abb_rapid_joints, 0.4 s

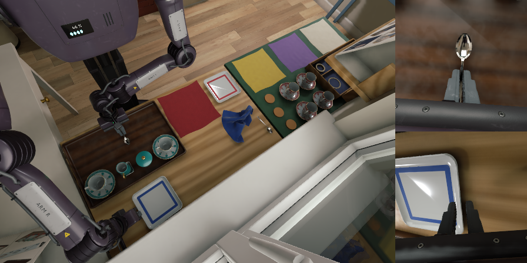R joints 62 19 -84 29 -63 8 94, 585 -194 44, -1 32 -95, 4 -95 -32, 15. L joints 16 12 -91 95 2 -84 89, 228 -90 31, 28 0 -96, 0 -100 0, 5. Torso joints 856. Base. Camera 621 -41 886, -24 28 -93, 54 83 12
T_ROB_R: MoveAbsJ [61.7,18.8,-83.7,29.4,-63.2,8.3,94.3], vmax, fine, tool0;
T_ROB_R: g_MoveTo 14.8;
T_ROB_L: MoveAbsJ [16.4,11.8,-91.0,95.4,1.8,-83.7,89.3], vmax, fine, tool0;
T_ROB_L: g_MoveTo 4.8;
Set_torso [856.2];
Set_base [0.0,0.0,0.0];

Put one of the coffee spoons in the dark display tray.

T_ROB_L: MoveAbsJ [16.3,12.1,-90.7,95.4,1.6,-83.4,89.1], vmax, fine, tool0;
T_ROB_L: g_MoveTo 0.1;
Set_base [-0.1,0.0,0.0];
